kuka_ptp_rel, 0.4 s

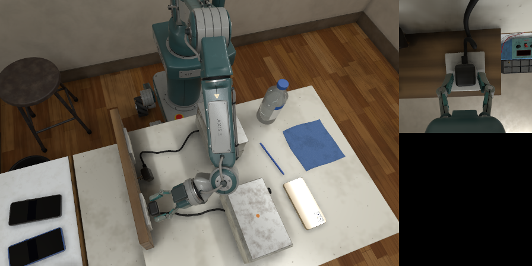R joints 10 55 72 -73 68 121, 641 -285 98, 0 -90 -44, 100 0 0, 44. Base. Camera 820 -277 838, -43 21 -88, 32 94 7

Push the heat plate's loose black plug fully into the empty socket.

PTP_REL {A1 -1.87, A2 -0.11, A3 1.03, A4 0.60, A5 1.16, A6 1.42}
SET_base({forward 0.0, left 0.4, turn_left 0.01})
